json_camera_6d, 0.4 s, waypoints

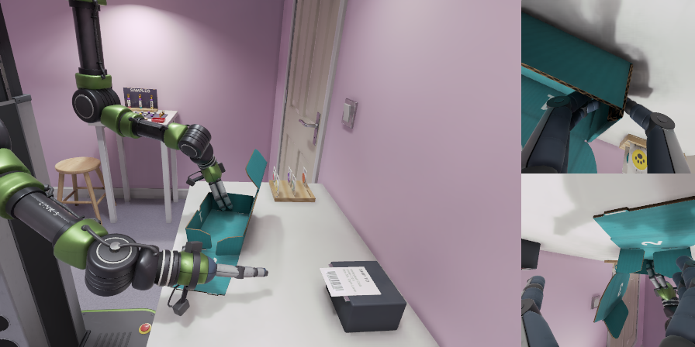R -76 192 616, 44 18 88, -88 -9 46, 126, tips 0 -94 133, 12 93 134, -12 93 134. L -112 101 917, 38 91 17, -11 -14 98, 14, tips 0 17 144, 12 -12 145, -12 -17 146. Base. Camera 1304, 7 -92 -39
{"right": {"position": [-0.076, 0.192, 0.616], "rotation": [-0.158, 0.980, -0.116, -0.882, -0.087, 0.463], "gripper": 0.126, "thumb": [0.000, -0.094, 0.133], "index": [0.012, 0.093, 0.134], "middle": [-0.012, 0.093, 0.134]}, "left": {"position": [-0.112, 0.101, 0.917], "rotation": [-0.920, 0.389, -0.051, -0.113, -0.138, 0.984], "gripper": 0.014, "thumb": [0.000, 0.017, 0.144], "index": [0.012, -0.012, 0.145], "middle": [-0.012, -0.017, 0.146]}, "base": [0.000, 0.000, 0.000]}

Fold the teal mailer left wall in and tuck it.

{"right": {"position": [-0.121, 0.185, 0.660], "rotation": [-0.218, 0.956, -0.195, -0.976, -0.213, 0.045], "gripper": 0.126, "thumb": [0.000, -0.094, 0.133], "index": [0.012, 0.093, 0.134], "middle": [-0.012, 0.093, 0.134]}, "left": {"position": [-0.111, 0.101, 0.918], "rotation": [-0.921, 0.387, -0.045, -0.106, -0.137, 0.985], "gripper": 0.012, "thumb": [0.000, 0.016, 0.144], "index": [0.012, -0.010, 0.145], "middle": [-0.012, -0.014, 0.145]}, "base": [0.000, 0.000, 0.000]}
